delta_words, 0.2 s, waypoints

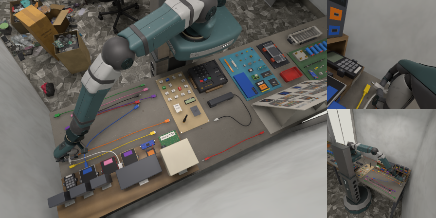R -422 851 78, 0 95 -32, -94 -11 -33, 0, tips 19 35 107, 19 56 108, 6 45 63. Base. Camera 1690, 3 93 38, 100 -3 0

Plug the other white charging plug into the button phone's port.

R left 9 down 9 near 28 ccw 2 tipleft 1 close 1t502522485i505479485m500500500 B500500500
